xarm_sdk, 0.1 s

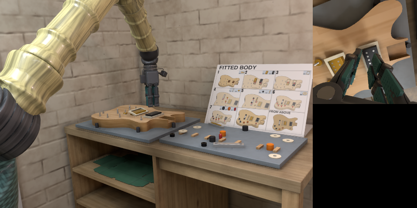R 871 -103 998, 1 1 -100, -70 -71 -2, 25. Camera -277 -815 1257, 84 51 -20, 50 -86 -6
arm.set_servo_cartesian([871.3, -102.8, 998.4, -179.0, -0.1, -44.6])
arm.set_gripper_position(189)

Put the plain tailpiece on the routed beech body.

arm.set_servo_cartesian([848.1, -149.9, 998.8, -179.6, -0.1, -48.1])
arm.set_gripper_position(212)
